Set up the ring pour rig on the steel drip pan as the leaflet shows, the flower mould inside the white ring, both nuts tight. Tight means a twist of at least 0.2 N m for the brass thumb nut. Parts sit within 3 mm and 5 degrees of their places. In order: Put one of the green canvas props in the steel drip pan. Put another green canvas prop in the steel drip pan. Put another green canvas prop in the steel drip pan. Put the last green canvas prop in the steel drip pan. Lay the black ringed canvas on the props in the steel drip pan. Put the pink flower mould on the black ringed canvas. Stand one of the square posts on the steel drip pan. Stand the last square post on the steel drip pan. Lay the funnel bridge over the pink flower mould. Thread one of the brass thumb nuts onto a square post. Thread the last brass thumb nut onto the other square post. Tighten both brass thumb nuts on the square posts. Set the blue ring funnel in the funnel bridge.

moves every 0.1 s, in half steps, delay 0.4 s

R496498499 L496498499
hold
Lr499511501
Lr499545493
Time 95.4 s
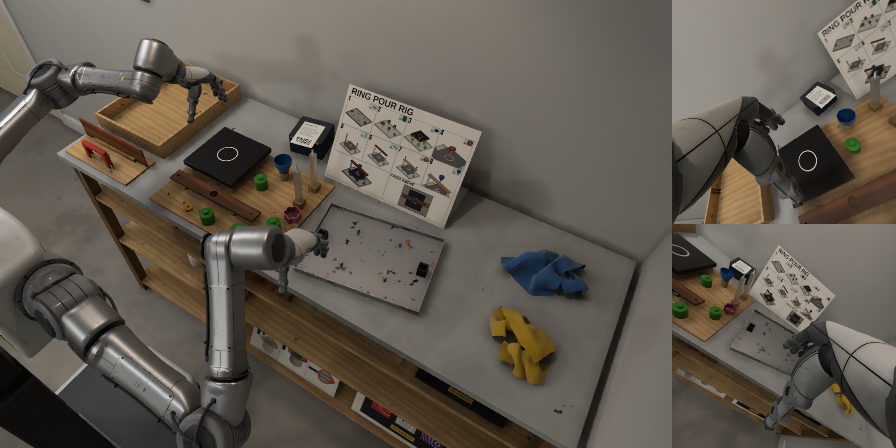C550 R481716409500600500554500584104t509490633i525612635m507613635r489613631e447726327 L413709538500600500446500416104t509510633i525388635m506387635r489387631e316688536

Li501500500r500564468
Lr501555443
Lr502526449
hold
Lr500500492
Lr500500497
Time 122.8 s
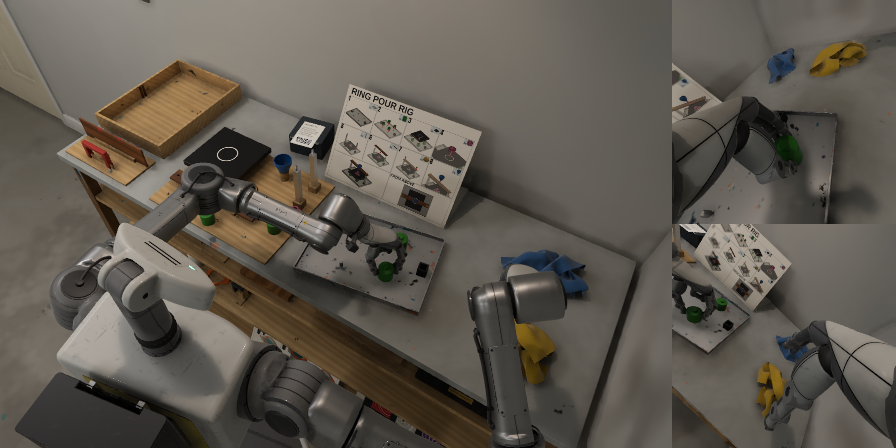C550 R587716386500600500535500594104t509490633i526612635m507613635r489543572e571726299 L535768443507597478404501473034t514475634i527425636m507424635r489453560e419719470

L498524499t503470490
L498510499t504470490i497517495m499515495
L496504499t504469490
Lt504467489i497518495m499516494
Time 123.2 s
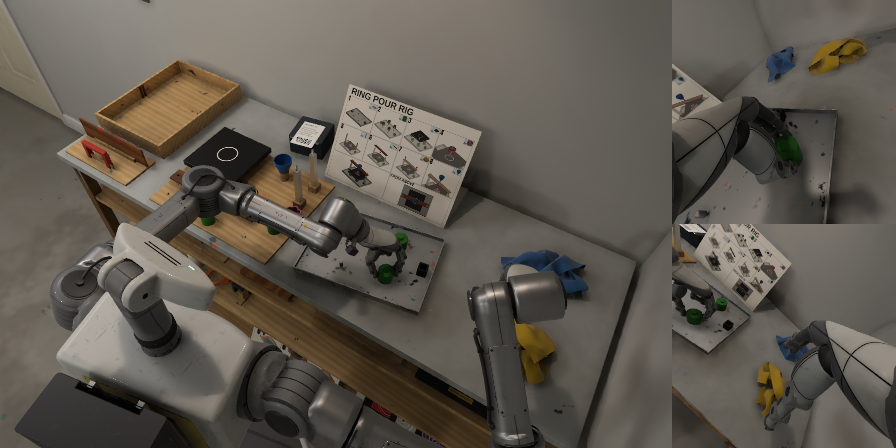C550 R587716386500600500535500594104t509490633i526612635m507613635r489543572e571726299 L534771443507597479403502474033t514475634i527426636m507424635r489453560e419721470

Lt504467489
Lt504467489
Lt502483496i499509498m500508498
Lt500501500i500501500m501500500
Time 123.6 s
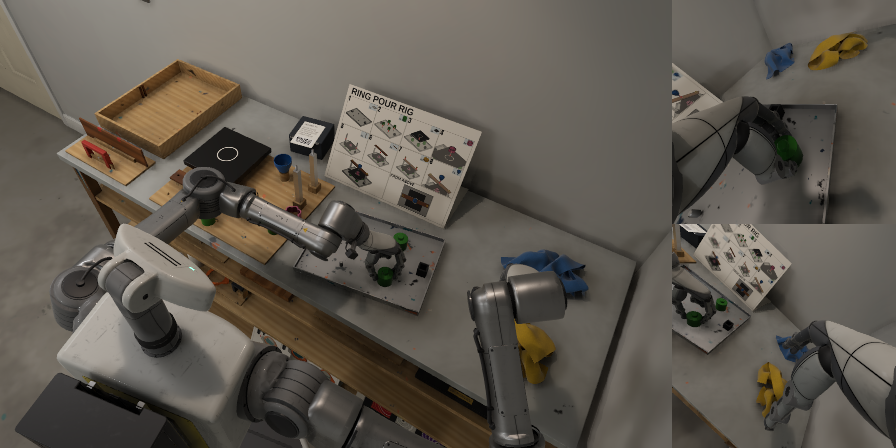C550 R587716386500600500535500594104t509490633i526612635m507613635r489543572e571726299 L535774443507597479403502474033t514475634i526426635m506425635r489453560e419722470

Li500499500m500499500
hold
Lt500500499i500499500m500499500
Lt500501500i500499500m500499500
Lt499504500i500495500m500495500
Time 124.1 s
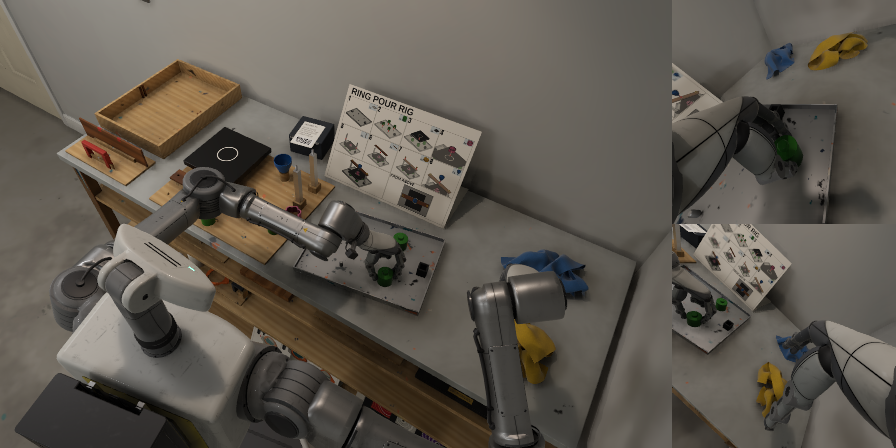C550 R587716386500600500535500594104t509490633i526612635m507613635r489543572e571726299 L535774443507597479403502474036t514476634i526425636m507424635r489453560e419722470

Lt499508500i499491499m500491499r500502505
Lt499506500i499493500m500493500
Lt500503500m500497500r500501506
Lr500501506
Lr500501505
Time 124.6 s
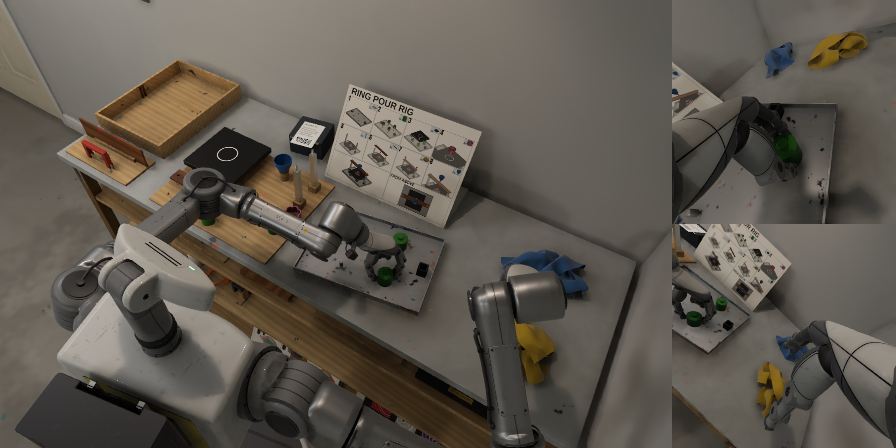C550 R587716386500600500535500594104t509490633i526612635m507613635r489543572e571726299 L534774443507597479404502474040t514478634i526422636m506421635r489453560e419723470

L499488498r500502504
L499472498r500501502
L489454503500496500500t500502500i500498500m500497500
L474438511499490502500
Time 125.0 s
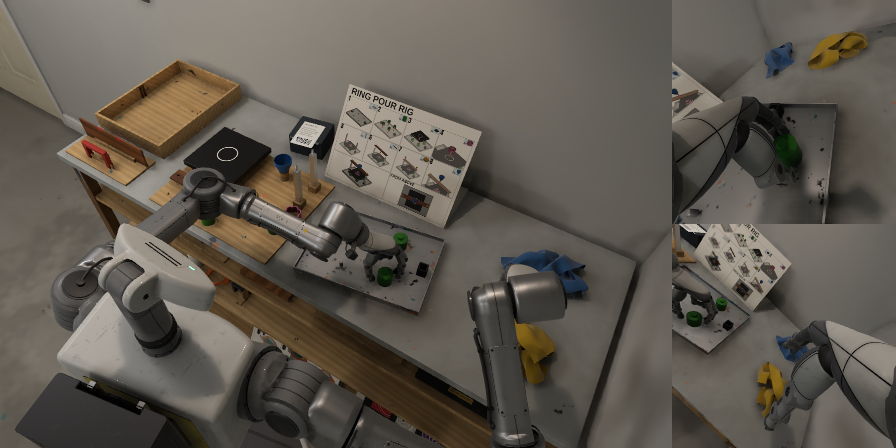C550 R587716386500600500535500594104t509490633i526612635m507613635r489543572e571726299 L535774443507597479404502474053t513484634i525415636m506415635r489455567e419723470

L454442522501482502500i500498500
L434468533503472505500
L424488539505468506500t500501500
L422496540504466507500e446492520
